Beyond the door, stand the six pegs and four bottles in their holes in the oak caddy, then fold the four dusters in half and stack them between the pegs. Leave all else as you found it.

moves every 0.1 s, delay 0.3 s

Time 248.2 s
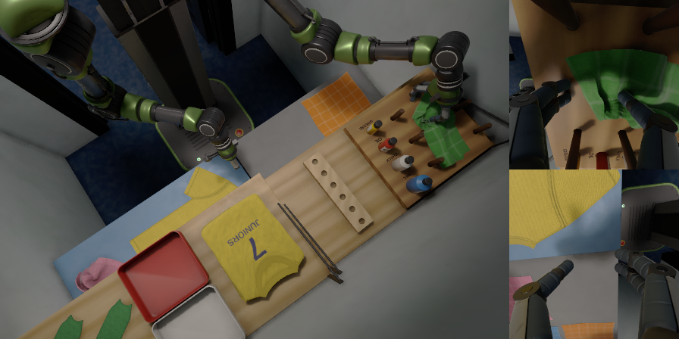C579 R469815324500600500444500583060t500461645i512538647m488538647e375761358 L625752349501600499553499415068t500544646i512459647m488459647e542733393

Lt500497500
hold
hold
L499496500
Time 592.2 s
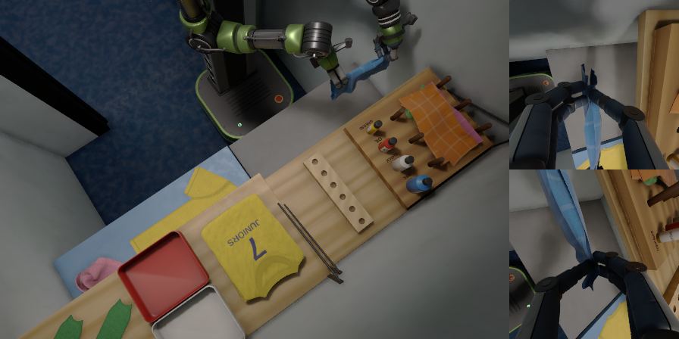C579 R562756373555575463517447417000t500492642i512506645m488508645e456729402 L600755394523596487538478410001t500501643i512480645m488485646e525729479

R499498501
hold
hold
L499499501
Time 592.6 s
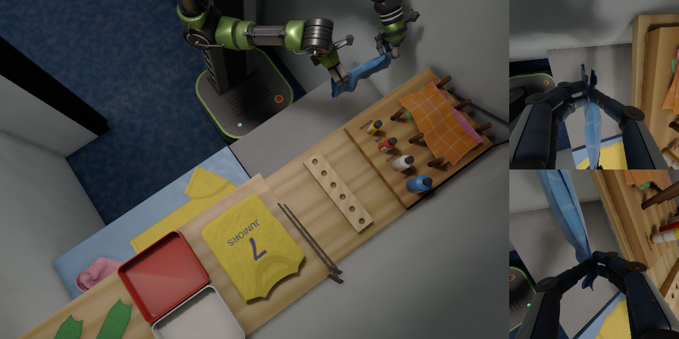C579 R562754373555575463517447417000t500492642i512506645m488508645e455727402 L600753394524596487538478410001t500501643i512480645m488485646e525727479

hold
R499498500500500499500 L499498501
R500493499500501498500 L500493499499501498500
R501486497500501496500 L501486497498501497500
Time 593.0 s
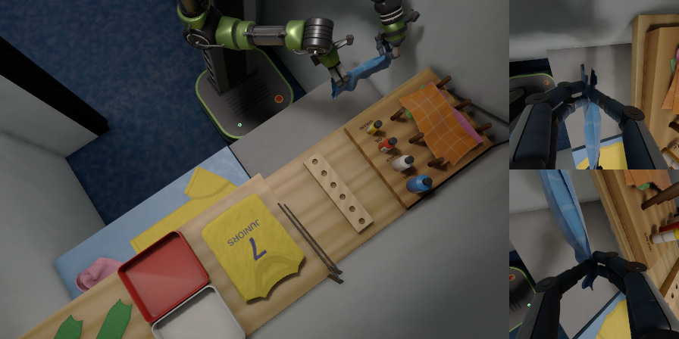C579 R562754373555575463517447417000t500492642i512506645m488508645e455727402 L600752394524596487538478410001t500501643i512480645m488485646e525727479

R502475495500502493500 L503475493497502494500
R503466492500503491500 L505466490496502492500
R504460491500504490500 L507461488495502491500
R505459490501505490500 L509459486496502492500
